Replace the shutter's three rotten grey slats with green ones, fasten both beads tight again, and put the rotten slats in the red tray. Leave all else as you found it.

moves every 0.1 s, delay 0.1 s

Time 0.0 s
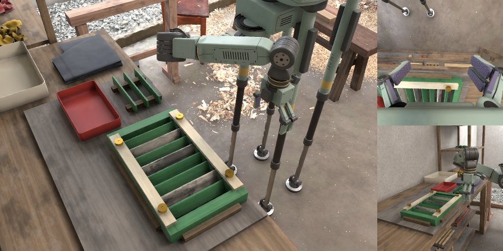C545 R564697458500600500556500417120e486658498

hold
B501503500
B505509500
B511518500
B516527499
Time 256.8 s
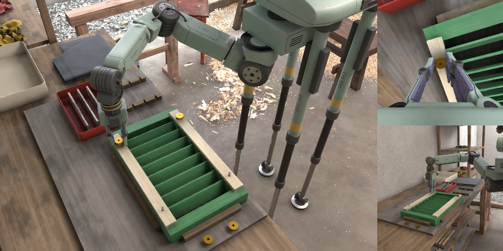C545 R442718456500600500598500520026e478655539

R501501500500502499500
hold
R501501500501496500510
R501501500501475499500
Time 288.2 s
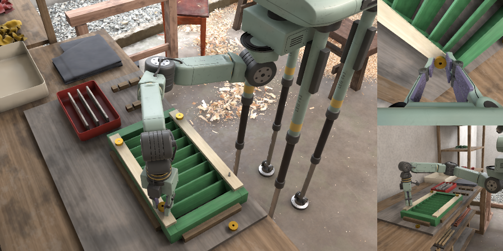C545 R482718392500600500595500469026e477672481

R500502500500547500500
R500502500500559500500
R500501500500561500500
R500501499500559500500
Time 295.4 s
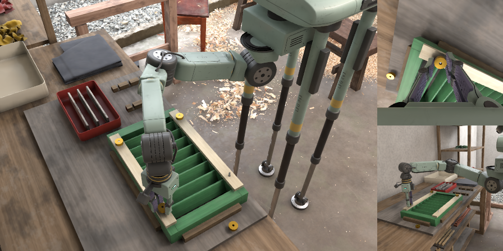C545 R482719392500600500415500553025e478665482

R499500501500561500500
R499500501500560500500
R500500501500561500500
R500500501500560500500
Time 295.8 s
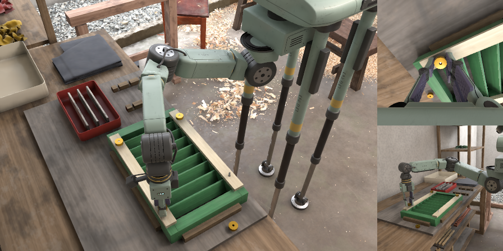C545 R482719392500600500500500600025e479661482

R500500501500561500500
R500500501500557500500
R500500501500537500500e501496500
hold
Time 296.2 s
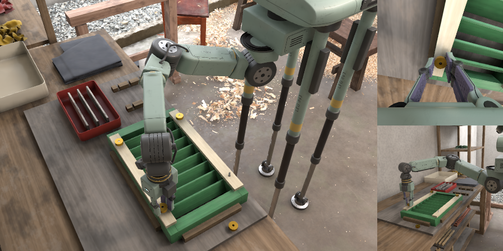C545 R482719392500600500577500564025e481657482

R500500500500502500500
hold
R500500500500496500510
R500500500500475500500
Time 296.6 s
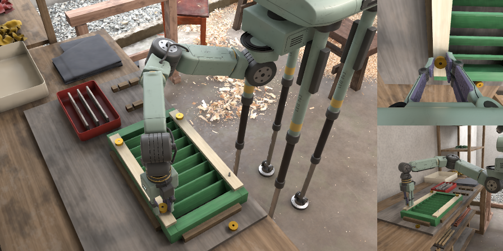C545 R482719392500600500584500555025e481657482

R500500501500453500500
R500500501500442500500
R501500500500441500500
R500500499500439500500
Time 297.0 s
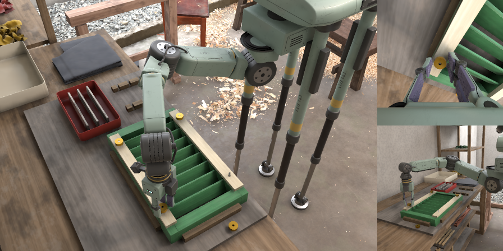C545 R482719392500600500541500591036e480660482

R500500499500439500500
R500500500500441500500
R501500500500441500500
R500500500500440500500
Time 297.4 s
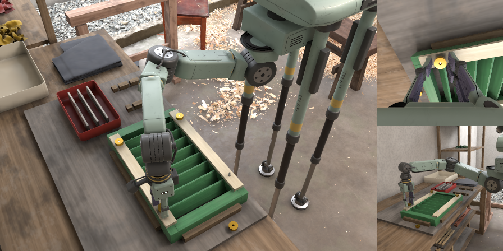C545 R482719392500600500455500589036e478664482

R500500500500441500500
R500501500500440500500
R500500500500440500500
R500500500500440500500
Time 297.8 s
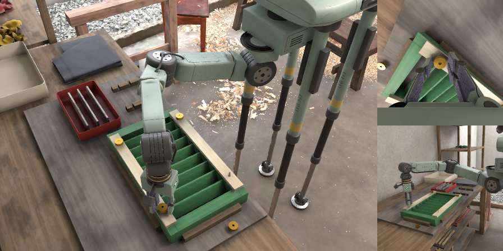C545 R482719392500600500402500522036e478667482

R500500500500440500500
R500500500500440500500
R500500500500440500500
R500500500500441500500
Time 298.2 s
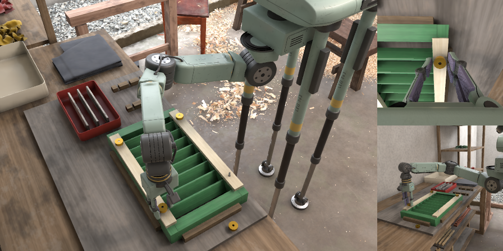C545 R482719392500600500422500437036e477670481

R500500500500440500500
R500500500500439500500
R500500500500440500500
R500500500500440500500
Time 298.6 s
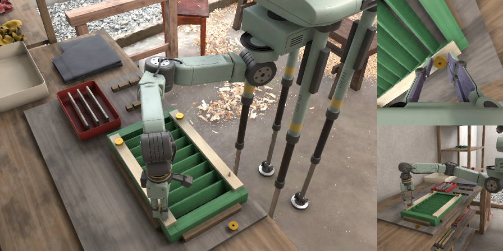C545 R482719392500600500499500400036e477672481

R500500500500441500500
R500500500500440500500
R500500500500444500465
R500500500500460500500
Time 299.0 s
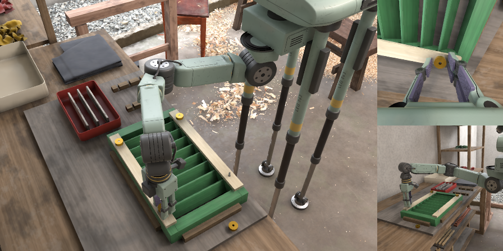C545 R482719392500600500569500428036e477674481

hold
R500500500500518501500
R500500500500546500500e500500500
R500500500500559500500
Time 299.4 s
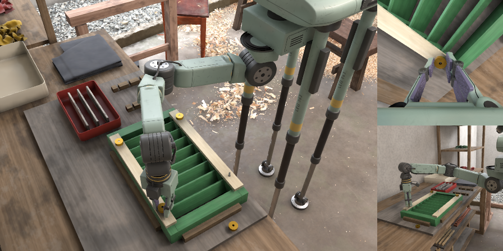C545 R482719392500600500590500457026e477674481

R500500500500561500500
R500500499500561500500
R500500499500561500500
R500500499500561500500
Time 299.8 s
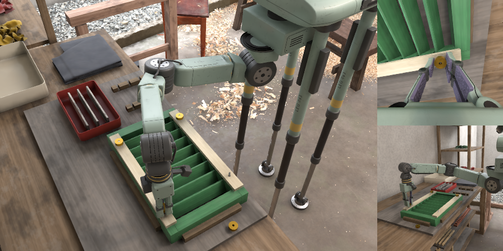C545 R482719392500600500524500403026e477673481

R500500499500561501500
R500500499500561501500
R499500499500562500500
R499500499499561500500e500498501
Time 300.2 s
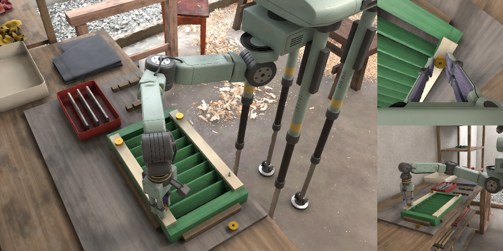C545 R482719392500600500438500421026e477670481

R499500500499560500500
R499500500500561500500
R499500500500561500500
R499500500500561501500
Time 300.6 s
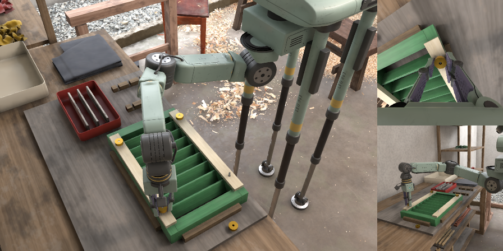C545 R482719392500600500400500499026e477668482

R499500500500562500500
R499500500500560500500
R499500500500560500500
R499500500500560500500
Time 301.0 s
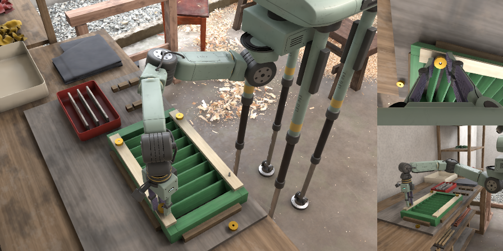C545 R482719392500600500438500578026e478665482

R499500500500561500500
R500500501500562500500
R500500501500562500500
R500500501500561500500e502492500
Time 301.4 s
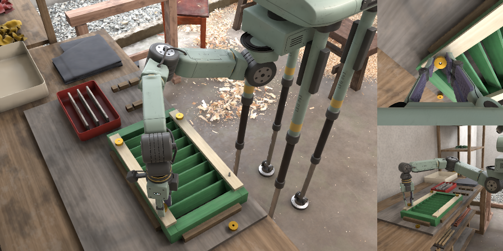C545 R482719392500600500511500599026e479661482

R500500500500557500500
R500500500500535500500
R500500500500513500500
hold
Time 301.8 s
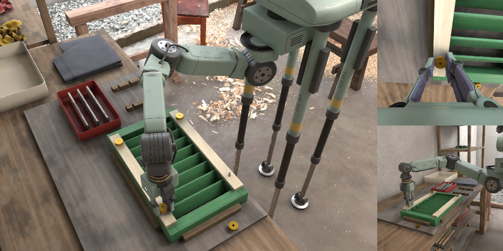C545 R482719392500600500583500556026e480657482

hold
R500500500500475500510
R500500500500450500500
R500500500500441500500
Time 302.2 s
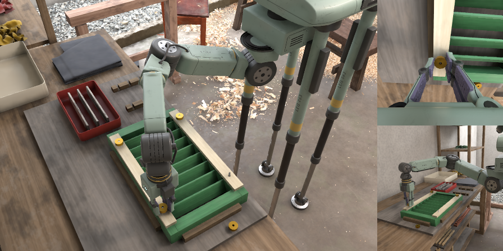C545 R482719392500600500576500565026e480658482

R500500500500441500500
R500500500500441500500
R500501500500440500500
R500500500500441500500
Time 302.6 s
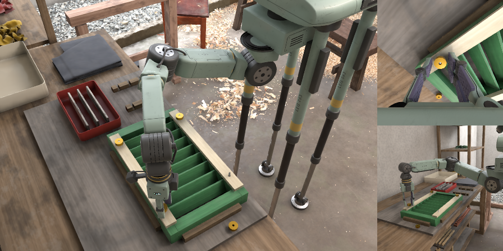C545 R482719392500600500497500600036e479662482

R500500500500441500500
R500500500500441501500
R501500500500439501500
R500500500500440500500
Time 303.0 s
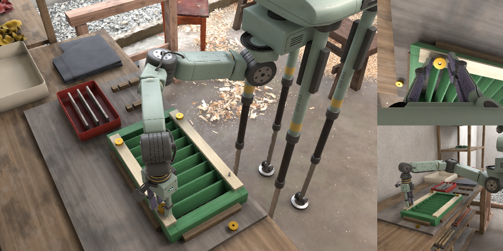C545 R482719392500600500421500561036e478666482

R500500500500441500500
R500500500500441500500
R500500500501441500500
R500500500500441500500
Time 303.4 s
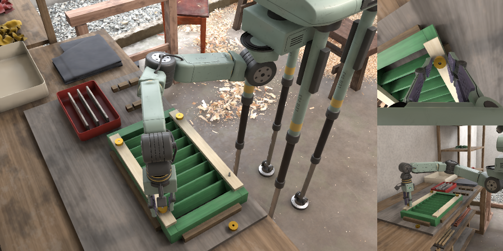C545 R482719392500600499401500487036e477669482

R500501500500440500500
R500501500500441500500
R501500500500441500500
R500499500500440500500
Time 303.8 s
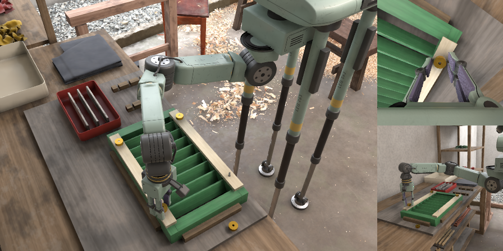C545 R482719392500600500456500410036e477671481

R500500500500440500500
R500500500500440500500
R500500500500441501500
R500500500500439501500e500506497
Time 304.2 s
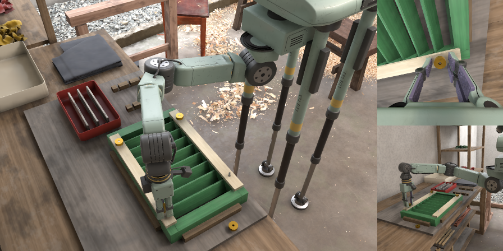C545 R482719392501600500532500405036e477673481

R500500500500444500465
R499500500500461500500
hold
R500500500500518500500
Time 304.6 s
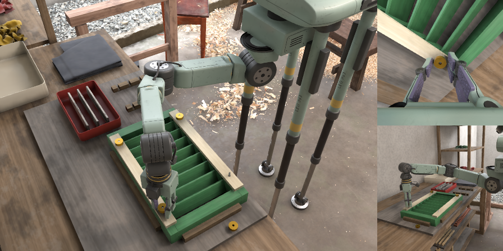C545 R482719392500600500592500460035e476675481

R500501500500546500500
R500501500500558500500
R500500500500561500500
R500500500500562500500
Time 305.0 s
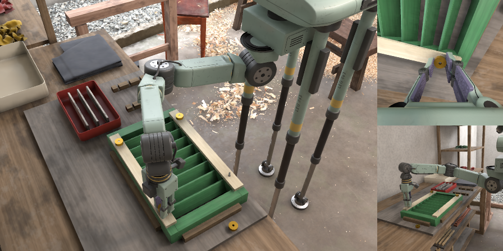C545 R482719392500600500564500423026e477674481

R500500500500560500500
R500501500500561500500e500499500
R500501500500561500500
R500500500500560500500
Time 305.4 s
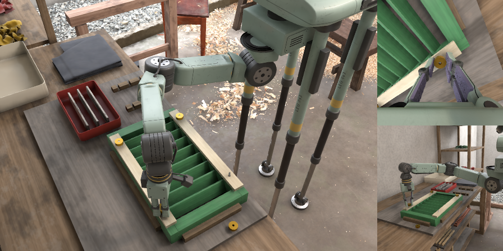C545 R482719392500600500478500402026e477672481

R500500500500560500500
R500500500499562500500
R500500500499561500500
R500500500500559500500
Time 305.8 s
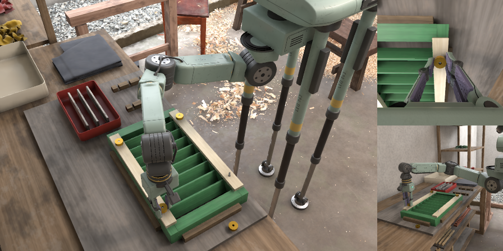C545 R482719392500600500410500457026e477670482

R500501499500560500500
R500501499500562500500
R500501500500560500500
R499501500500560500500
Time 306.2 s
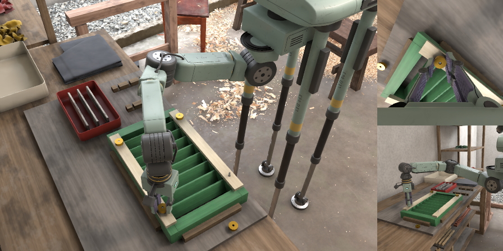C545 R482719392500600500410500543026e478667482

R499500500500560500500
R499500500500562500500
R499500500500560500500
R499501500500561500500e502494501
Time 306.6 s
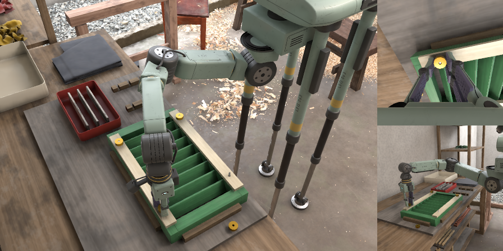C545 R482719392500600500477500597026e479663482

R499501500500561500500
R499500500500560500500
R499500500500556500500
R499500500500536501500
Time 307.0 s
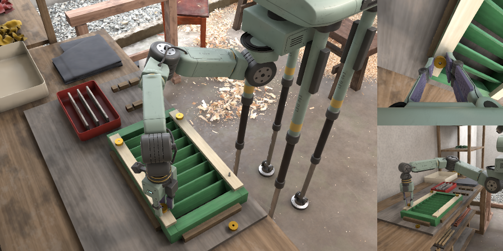C545 R482719392500600500562500578026e480659482

hold
R499500500500502500500
hold
R499500500500496501510
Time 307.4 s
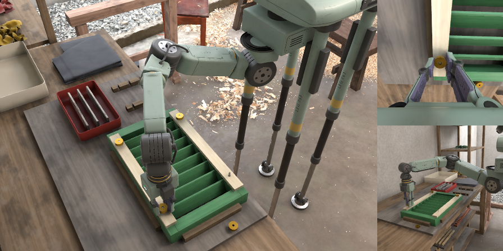C545 R482719392500600500584500555026e481658482

R499500500500475500500
R500500500500453500500
R500501500500442500500
R501500500500441500500
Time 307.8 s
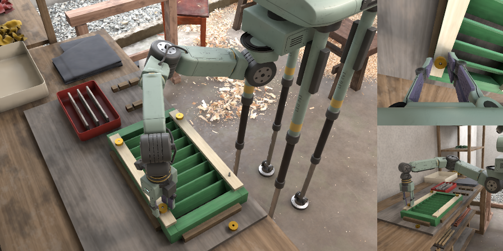C545 R482719392500600500559500580036e480659482

R500500500500441500500
R500500500500440500500
R500500500500441500500
R501500500500440500500
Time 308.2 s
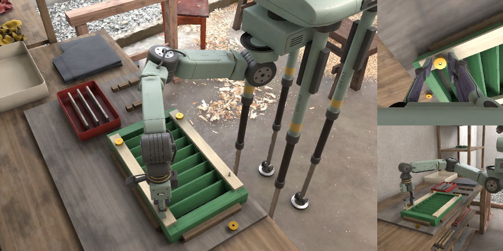C545 R482719392500600500486500599036e479663482

R500500500500440500500
R500500500500440500500
R500501500500441500500
R500500500500440500500
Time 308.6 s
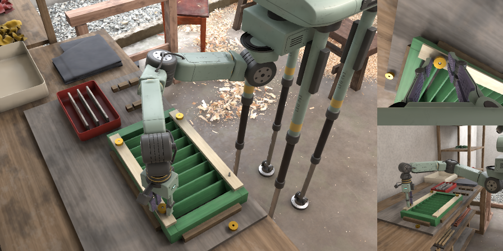C545 R482719392500600500409500542036e478667482

R500500500500441500500
R500500500500441500500
R500500500500440500500
R500500500500440500500
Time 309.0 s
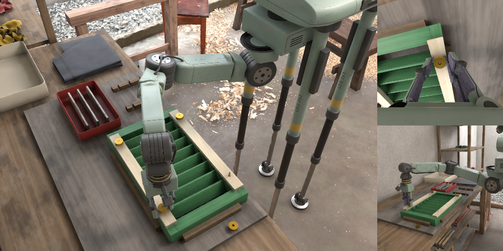C545 R482719392500600500410500456036e477670482

R500500500500441500500
R500500500500441500500
R500500500500439500500
R500500500500441500500
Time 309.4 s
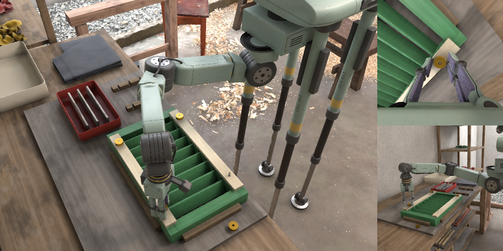C545 R482719392500600500478500402036e477672481

R500500500500440500500
R500500500500440500500
R500500500500440500500
R500500500500444500465
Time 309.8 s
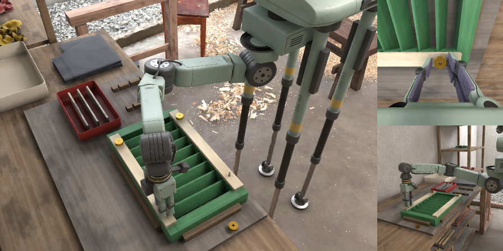C545 R482719392500600500562500421036e477674481

R500501500500461500500
hold
R500500500500518501500e500502498
R500500500500545501500
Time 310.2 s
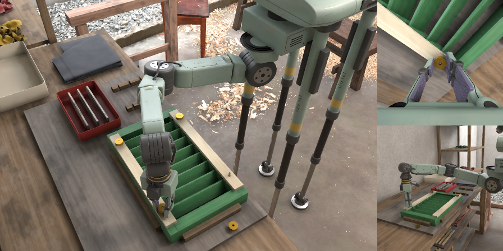C545 R482719392501600500594499466027e477675481

R500500500500559500500
R500500500500560500500
R500499500500561500500
R500499500499560500500
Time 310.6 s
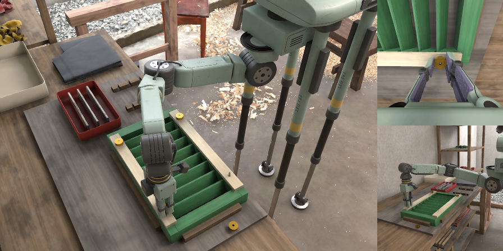C545 R482719392500600500544500410025e477674481

R500499500499560500500
R500499499500561500500
R500499499500560500500
R500499499500560500500
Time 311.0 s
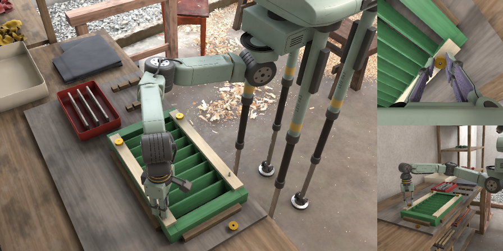C545 R482719392500600500457500410025e477672481

R500499499500560500500
R499499499500561500500
R499499500500561500500e501495500
R499499500500560500500
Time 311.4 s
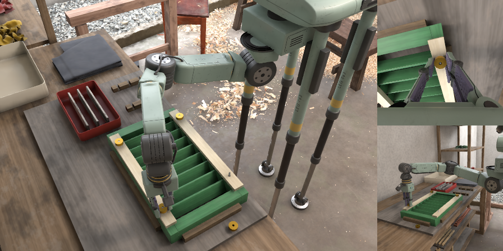C545 R482719392500600500403500477025e477669482

R499499500500561500500
R499499500500561500500
R499499500500560500500
R499499500500560500500
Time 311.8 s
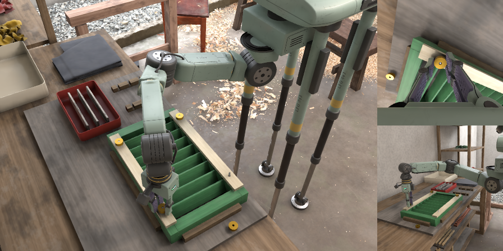C545 R482719392500600500422500562025e478666482

R499499500500560500500
R499499500500561500500e502493499
R499499500500562500500
R500499501500561500500
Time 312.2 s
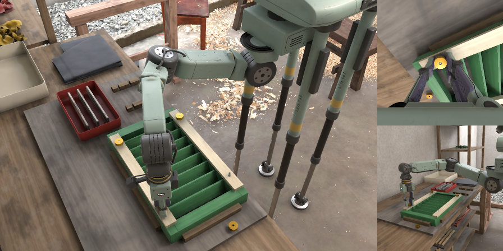C545 R482720392500600500498500600026e479663482

R500499501500551500500
R501499500500540500500
R501499499500525500500
hold
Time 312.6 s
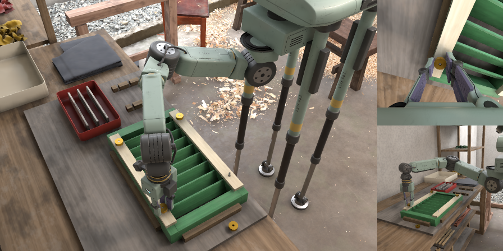C545 R481720392500600500567500574026e480659483

hold
hold
R501499499500511500500
R501499499500519500500
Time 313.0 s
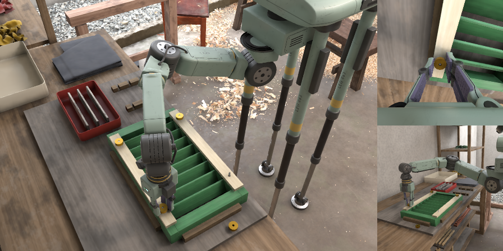C545 R481720392500600500572500569026e480659482

R501499499500515500500
hold
hold
R500499500500500500513
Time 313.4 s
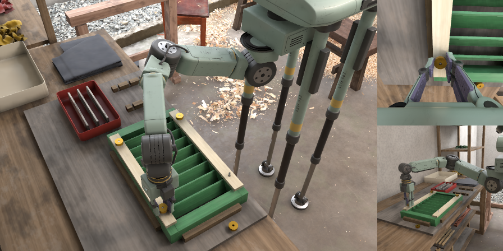C545 R482720392500600500584500555025e480658482

hold
hold
hold
hold
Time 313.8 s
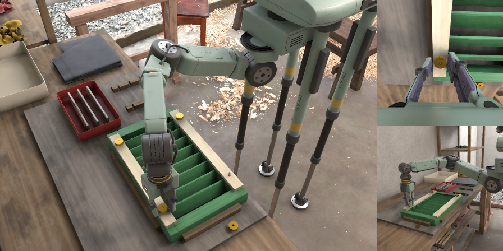C545 R482719392499600500584500555039e481658482

hold
R500494500500490500500
R501488500500479499500
R503486500500475499500
